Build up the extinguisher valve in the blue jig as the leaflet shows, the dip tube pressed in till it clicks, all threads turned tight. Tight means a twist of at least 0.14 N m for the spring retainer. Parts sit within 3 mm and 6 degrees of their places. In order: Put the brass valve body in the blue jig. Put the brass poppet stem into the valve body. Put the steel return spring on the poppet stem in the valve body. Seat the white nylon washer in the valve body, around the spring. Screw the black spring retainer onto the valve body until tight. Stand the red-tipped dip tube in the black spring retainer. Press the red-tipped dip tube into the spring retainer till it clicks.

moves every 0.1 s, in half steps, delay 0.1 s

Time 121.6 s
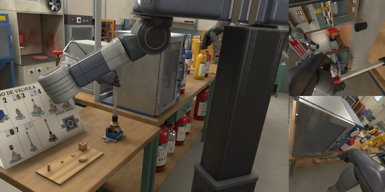C519 R592536579500600500464500593096t515488623i521606624m504606625r487607622l472604602e655533524 L471577514535548581408500540024t517482624i516430626m506456567r490458559l479460554e444550411

L501454498492500501500m500500506l500500502
L503440502480496503500r500500502e469448514
L507452508457490508500r500500502l501500502e453416532
L508470513433486510500r500500502e446392562
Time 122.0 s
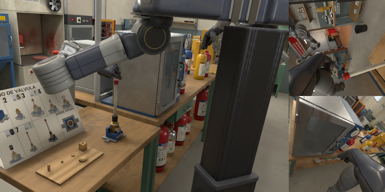C519 R592536579500600500464500593096t515488623i521606624m504606625r487607622l472604602e655533524 L471568514532557575407503537023t515480624i515426626m507457574r490459563l478460557e441544412

L510480517422482507500r500500502l500500502e454390588
L507486520419480504500r500500502e469400604
L506492519422482501500e485422614
L505494516427484498500r500501501e497448608
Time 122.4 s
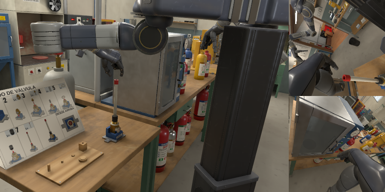C519 R592536579500600500464500593096t515488623i521606624m504606625r487607622l472604602e655533524 L472566516521592533403514520023t515480625i515426626m507457574r490459565l478460559e431520429

L504498511445486496500l501501501e506472582
L502500507467490498500e506488555
L501500498484496498500
hold
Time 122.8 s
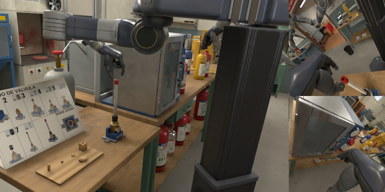C519 R592536579500600500464500593096t515488623i521606624m504606625r487607622l472604602e655533524 L473566518521598500402521505023t515480625i515426626m507457574r490460566l479461560e432513447

L501500496500500500500
hold
hold
hold
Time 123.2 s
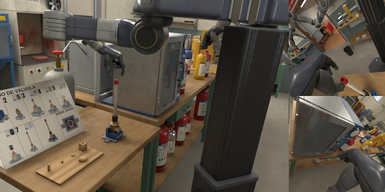C519 R592536579500600500464500593096t515488623i521606624m504606625r487607622l472604602e655533524 L473566518521598499402521505023t515480625i515426626m507457574r490460566l479461560e432513448

L500500500
hold
hold
hold
Lt515494500i500489500m499500505r500500501
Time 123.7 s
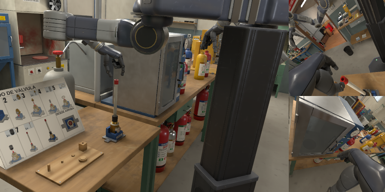C519 R592536579500600500464500593096t515488623i521606624m504606625r487607622l472604602e655533524 L473566518521598499402521505023t515480625i515426626m507457574r490460566l479461560e432513448

Lt539475493i502466495m498489532r499499517l500501504
Lt550454478i507445483m496446551r496473548l496492529
Lt536440462i510447474m498402528r492421545l487458544
Lt502438455i508470481m500404493r493403514l477425524
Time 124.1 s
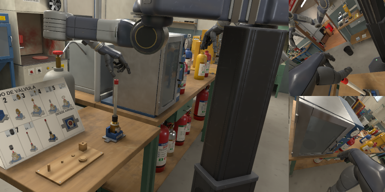C519 R592536579500600500464500593096t515488623i521606624m504606625r487607622l472604602e655533524 L473566518521598499402521505029t563447612i519381616m503426622r488449604l480459580e432513448

Lt488460469i505489491r496425483l484430498
Lt487483488i502494495m501489492r500476488l494465488
Lt497501502i498507507m500508506r501497497l499489492
Lt497513510i491536524m499544520r501525514l500504503
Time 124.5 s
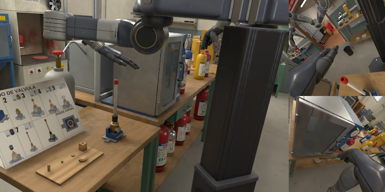C519 R592536579500600500464500593096t515488623i521606624m504606625r487607622l472604602e655533524 L473566518521598499402521505028t560398575i526359600m504352608r483362604l458386593e432513448

Lt489527513i491570527m500587501r504567511l507536512
Lt477539508i495574515m502590465r506590476l516570495
Lt468542496i500554501m503556454r506568452l517566465
Lt477531493i501525496r503527454l505537458
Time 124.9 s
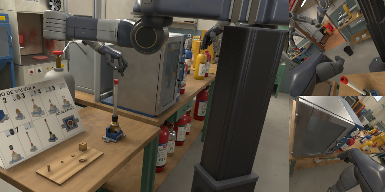C519 R592536579500600500464500593096t515488623i521606624m504606625r487607622l472604602e655533524 L473566518521598499402521505000t541430588i516435628m505450597r488448601l473441598e432513448

Lt486518497m501503490
Lt493506498m500501494r500500492l503500492
L503500500i500503499m500500495l501500497
L503506502t498501499i500503499
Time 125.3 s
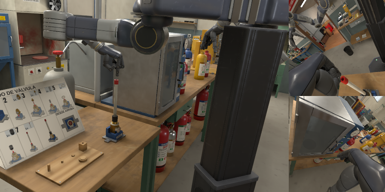C519 R592536579500600500464500593096t515488623i521606624m504606625r487607622l472604602e655533524 L473566518521598499402521505000t522455582i517450625m506457577r490460567l477462561e432513448

L504512505t499501499
L504514505
L502516501
L500514497
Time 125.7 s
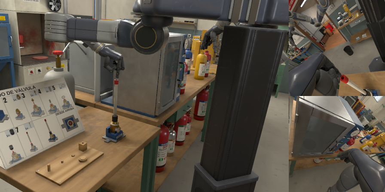C519 R592536579500600500464500593096t515488623i521606624m504606625r487607622l472604602e655533524 L473568520521598499402521505000t521456581i517452624m506457575r490460566l478462560e432514450

L501514496
L501512496
L500514497
L498520499e501500508
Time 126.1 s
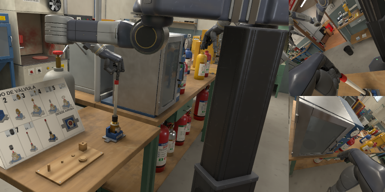C519 R592536579500600500464500593096t515488623i521606624m504606625r487607622l472604602e655533524 L474570519521598499402521505000t521456581i517452624m506457575r490460566l478462560e432516450

L498524499499500502500e501500508
L496528499e502512501
L494532498i500499500e502518501
L494534498e502514501
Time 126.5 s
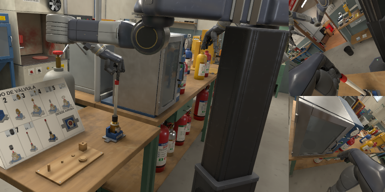C519 R593536579500600500464500593096t515488623i521606624m504606625r487607622l472604602e655533524 L474571519522598499403522505000t521456581i517453624m506457575r490460566l478462560e433516450

L494532498e501510506
L494520498i500499500
L492506497
L494494498i499497502
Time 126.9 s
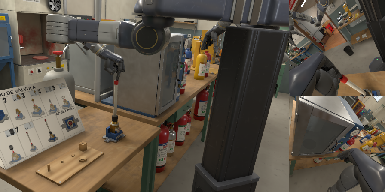C519 R593536579500600500464500593096t515488623i521606624m504606625r487607622l472604602e655534524 L474571519521598499402521505000t521456581i518455623m506457575r490460566l478462560e433516451

L496482495i499497501
L500472487i500501500
L502472484e499482492
L501482488
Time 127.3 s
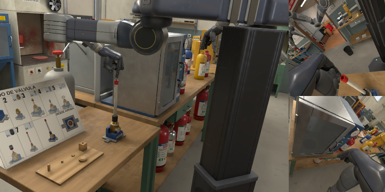C519 R592536579500600500464500593096t515488623i521606624m504606625r487607622l472604602e655533524 L473567519521598499402521505000t521456581i517452624m506457575r490460566l478462560e432515449

Li500499500
Li500499500
hold
hold
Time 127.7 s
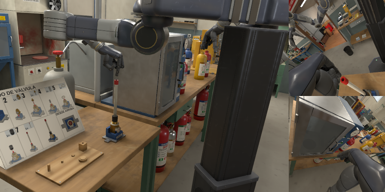C519 R592536579500600500464500593096t515488623i521606624m504606625r487607622l472604602e655533524 L473566518521598499402521505000t521456581i517452624m506457575r490460566l478462560e432513448

hold
hold
L502498494
hold
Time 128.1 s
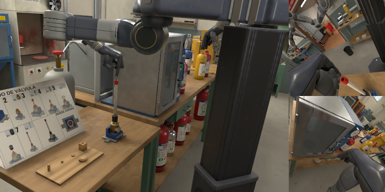C519 R592536579500600500464500593096t515488623i521606624m504606625r487607622l472604602e655533524 L473566518521598499402521505000t521456581i517452624m506457575r490460566l478462560e432513448

hold
hold
L501490498
L502480494
L512464471
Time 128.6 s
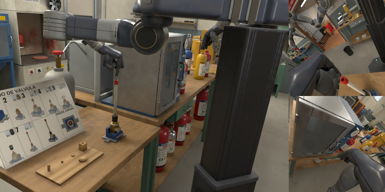C519 R592536579500600500464500593096t515488623i521606624m504606625r487607622l472604602e655533524 L473565518521598499402521505000t521456581i517452624m506457575r490460566l478462560e432512448

L522452444e496470449
L533460420e497470428
L539478404e500486417
L540494403e505492414
